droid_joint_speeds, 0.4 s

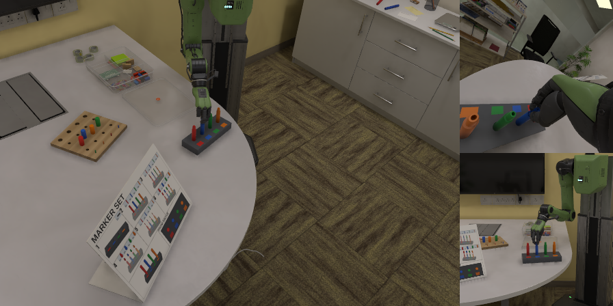R joints -11 -2 124 -70 -9, 428 -150 117, 11 -7 -99, 99 12 10, 3, tips 15 36 123, 23 52 125, 6 56 125, -10 43 56. Torso joints 764. Base. Camera 1752 -349 1247, -69 17 -70, 16 98 8

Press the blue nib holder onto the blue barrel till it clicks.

[-0.03, 0.01, -0.13, 0.16, 0.01, 1.00, 0.000, 0.000, 0.000, 0.000, 0.000, 0.000, 0.000, 0.000, 0.000, 0.000, 0.000, 0.000, -0.001, 0.000, 0.000, 0.000]
